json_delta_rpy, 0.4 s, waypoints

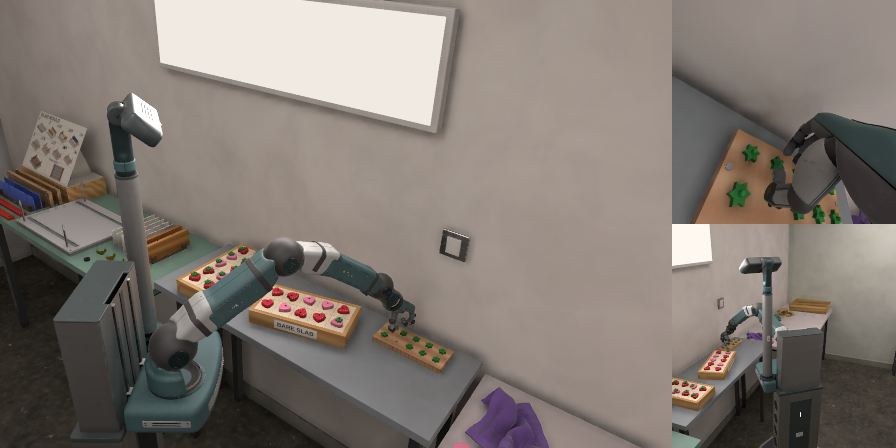R 693 325 39, 4 -7 -100, 84 54 -1, 13, tips 18 28 106, 17 66 108, 6 44 74. Camera 366 -966 1081, 6 89 -46, 100 -4 6

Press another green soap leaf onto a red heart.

{"arm": {"position": {"x": 12.9, "y": -1.1, "z": -22.1}, "rotation": {"roll": -0.1, "pitch": -0.9, "yaw": 0.2}, "thumb": {"thumb_x": -0.1, "thumb_y": 0.1, "thumb_z": -0.1}, "index": {"index_x": -0.5, "index_y": 0.2, "index_z": -0.1}, "middle": {"middle_x": 0.0, "middle_y": 0.2, "middle_z": -0.2}}}
